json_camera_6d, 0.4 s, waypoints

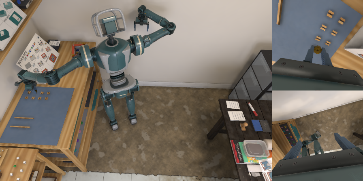R 50 -593 1807, -1 58 81, 100 5 -3, 110. L -854 3 1575, 0 60 80, -17 -79 59, 25. Base. Camera 1402, 0 -59 -81
{"right": {"position": [0.050, -0.593, 1.807], "rotation": [0.061, -0.813, 0.579, 0.998, 0.054, -0.030], "gripper": 0.110}, "left": {"position": [-0.854, 0.003, 1.575], "rotation": [-0.986, 0.133, -0.102, -0.167, -0.793, 0.586], "gripper": 0.025}, "base": [0.000, 0.000, 0.000]}

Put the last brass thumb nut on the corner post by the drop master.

{"right": {"position": [0.050, -0.593, 1.807], "rotation": [0.061, -0.813, 0.579, 0.998, 0.054, -0.029], "gripper": 0.110}, "left": {"position": [-0.815, -0.119, 1.661], "rotation": [-0.940, 0.278, -0.199, -0.341, -0.760, 0.553], "gripper": 0.000}, "base": [0.000, 0.000, 0.000]}
